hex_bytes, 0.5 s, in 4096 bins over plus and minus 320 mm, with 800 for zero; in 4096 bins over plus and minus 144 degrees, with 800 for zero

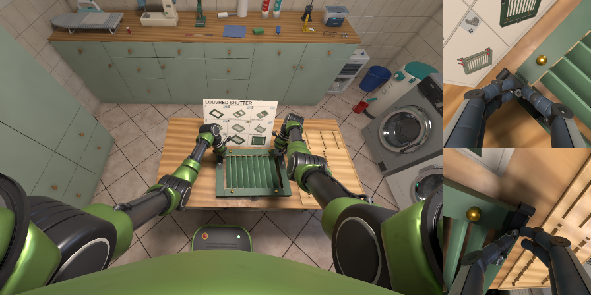R 360 898 474, 29 96 -6, 82 -21 53, 11, tips 0 -15 146, 12 14 147, -12 13 146. L -9 898 478, 3 96 29, 62 21 -76, 11, tips 0 15 145, 12 -13 147, -12 -14 147. Base. Camera 965, 0 87 49, 100 0 0

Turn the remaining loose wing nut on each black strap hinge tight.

8127E77FC8B4742B6DEA48008008008008008008008008007EE81C7FD74B8B8B6EEA98008008008008008008007FE7FA800800800
